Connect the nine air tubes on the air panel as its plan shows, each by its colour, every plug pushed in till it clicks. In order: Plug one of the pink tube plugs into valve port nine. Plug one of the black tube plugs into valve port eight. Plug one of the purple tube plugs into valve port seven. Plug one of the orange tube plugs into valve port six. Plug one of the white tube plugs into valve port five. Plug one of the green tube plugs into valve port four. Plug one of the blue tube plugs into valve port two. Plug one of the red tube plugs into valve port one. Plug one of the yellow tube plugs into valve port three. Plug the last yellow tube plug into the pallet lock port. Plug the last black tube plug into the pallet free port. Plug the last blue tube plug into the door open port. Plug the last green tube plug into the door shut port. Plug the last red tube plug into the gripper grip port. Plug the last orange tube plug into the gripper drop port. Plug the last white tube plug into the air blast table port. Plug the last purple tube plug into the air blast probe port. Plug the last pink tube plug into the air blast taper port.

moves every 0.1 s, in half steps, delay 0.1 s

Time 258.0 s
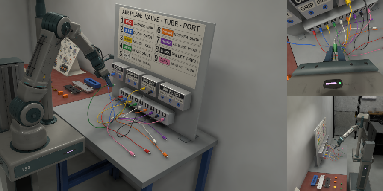C524 R464654628544587522546499411015e413557542

R457502610503470499500
R465504613500474500500
R478510611500478500500
R506516597500484500500
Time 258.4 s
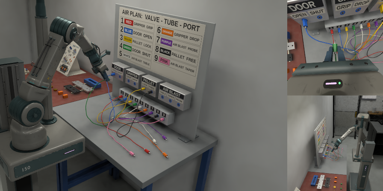C524 R456655651539587530562499421015e417564553

R531520581502488501500
R545518560
R544514545503496499500
R534506531
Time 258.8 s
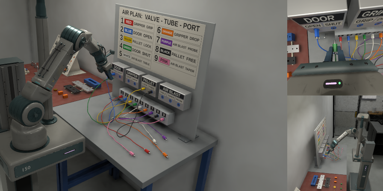C524 R462659666536587533567500426015e424575565

R523500519
R514498509
hold
R500500500
